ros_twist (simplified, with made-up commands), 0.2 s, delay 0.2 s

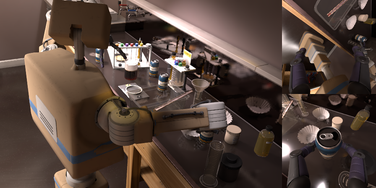R 602 -144 194, 76 26 -59, 31 -95 -1, 56, tips 0 -38 146, 0 35 146. L 408 422 354, 17 -50 -85, 54 -67 50, 126, tips 0 74 146, 0 -74 147. Base. Camera -402 -902 1059, 53 68 -50, 81 -58 7

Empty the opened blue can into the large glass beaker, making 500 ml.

right_twist: {linear: {x: -0.002, y: 0.001, z: -0.146}, angular: {x: -0.02, y: 0.00, z: -0.03}}
right_gripper: {position: 0.042}
right_thumb: {thumb_x: 0.000, thumb_y: 0.000, thumb_z: 0.000}
right_index: {index_x: 0.000, index_y: 0.000, index_z: 0.000}
left_twist: {linear: {x: 0.000, y: 0.000, z: 0.000}, angular: {x: 0.00, y: 0.00, z: 0.00}}
left_gripper: {position: 0.126}
left_thumb: {thumb_x: 0.000, thumb_y: 0.000, thumb_z: 0.000}
left_index: {index_x: 0.000, index_y: 0.000, index_z: 0.000}
cmd_vel: {linear: {x: 0.000, y: 0.000}, angular: {z: 0.00}}
